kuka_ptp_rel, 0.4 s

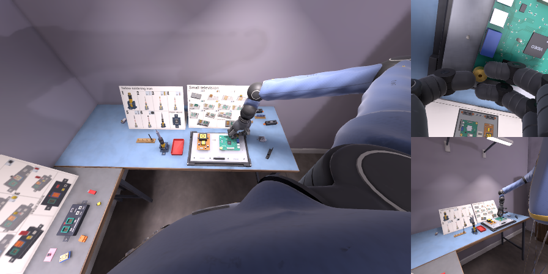R joints 81 72 -107 121 -64 -19 55, 557 -439 818, 10 3 -100, 17 98 4, 4, tips 0 -16 157, 15 15 159, -15 5 157. Torso joints 772. Base. Head -22 54. Camera 122 -36 1577, 54 -22 -81, -37 -93 0

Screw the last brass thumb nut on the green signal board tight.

PTP_REL {A1 -0.88, A2 -0.64, A3 1.05, A4 0.15, A5 -1.88, A6 -1.26, A7 16.83}
GRIP(0.0)
SET_thumb({thumb_x 0.0, thumb_y 3.3, thumb_z -1.2})
SET_index({index_x 0.0, index_y -4.0, index_z -2.2})
SET_middle({middle_x 0.0, middle_y -2.5, middle_z -0.3})
